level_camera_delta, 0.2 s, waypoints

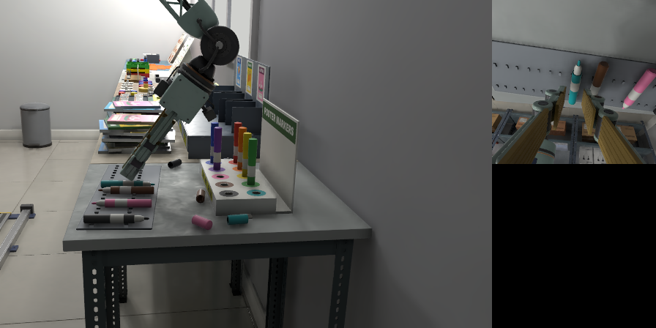R -246 330 1111, -57 82 -7, 12 0 -99, 32. Base. Camera 388, 1 27 96, 100 -4 0

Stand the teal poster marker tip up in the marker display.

R500517500500500500501 B500500500
